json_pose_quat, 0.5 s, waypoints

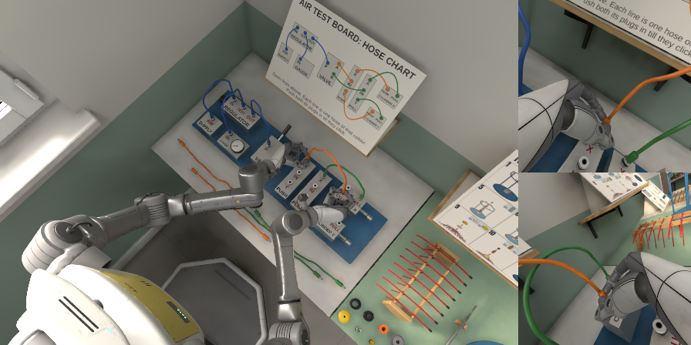R 693 -177 848, 86 19 -48, 21 -98 0, 0, tips 18 42 122, 19 65 123, 7 48 68, -11 47 60. L 724 -16 827, 47 -72 -52, -83 -56 3, 0, tips 18 -43 122, 19 -66 123, 7 -49 68, -11 -47 60. Base. Camera 329 -218 2036, 20 24 -95, 61 -79 -7
{"right": {"position": [0.693, -0.177, 0.848], "rotation": [0.055, -0.857, -0.090, -0.505], "gripper": 0.000, "thumb": [0.018, 0.042, 0.122], "index": [0.019, 0.065, 0.123], "middle": [0.007, 0.048, 0.068], "ring": [-0.011, 0.047, 0.060]}, "left": {"position": [0.724, -0.016, 0.827], "rotation": [0.243, 0.773, -0.400, 0.427], "gripper": 0.000, "thumb": [0.018, -0.043, 0.122], "index": [0.019, -0.066, 0.123], "middle": [0.007, -0.049, 0.068], "ring": [-0.011, -0.047, 0.060]}, "base": [0.000, 0.000, 0.000]}

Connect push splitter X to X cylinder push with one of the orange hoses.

{"right": {"position": [0.725, -0.179, 0.848], "rotation": [0.064, -0.848, -0.066, -0.523], "thumb": [0.019, 0.053, 0.117], "index": [0.020, 0.055, 0.118], "ring": [-0.011, 0.046, 0.060]}, "left": {"position": [0.727, -0.019, 0.813], "rotation": [0.250, 0.770, -0.391, 0.437], "thumb": [0.019, -0.048, 0.120], "index": [0.020, -0.061, 0.122]}}
